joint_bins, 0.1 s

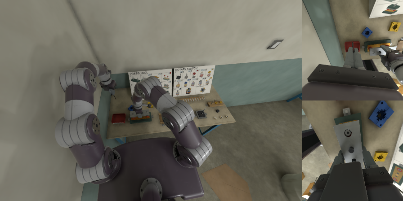R joints -31 49 27 79 0 25 -59, 430 35 104, 0 0 -100, 100 -1 0, 56. L joints 4 33 26 67 0 53 159, 545 221 277, 1 0 -100, -31 -95 0, 4. Torso joints 865. Camera 18 -7 890, 56 -8 -83, -14 -99 0

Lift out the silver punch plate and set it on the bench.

128 126 127 129 128 130 128 124 128 128 128 128 128 128 128 0 128
